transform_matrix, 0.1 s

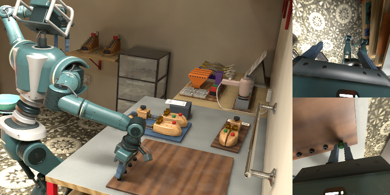R -11 -643 38, -11 24 -96, -92 -39 1, 17. L 301 288 316, 0 0 -100, 0 -100 0, 110. Base. Camera -756 -1481 728, 68 66 -32, 72 -69 7
right matrix: 0.375 -0.920 -0.112 -0.011 -0.889 -0.391 0.239 -0.643 -0.263 0.010 -0.965 0.038; gripper: 0.017
left matrix: 1.000 0.000 0.000 0.301 0.000 -1.000 0.000 0.288 0.000 0.000 -1.000 0.316; gripper: 0.110
base: 0.000 0.000 0.000

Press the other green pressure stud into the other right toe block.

right matrix: 0.375 -0.920 -0.112 -0.008 -0.889 -0.391 0.238 -0.642 -0.263 0.010 -0.965 0.057; gripper: 0.009
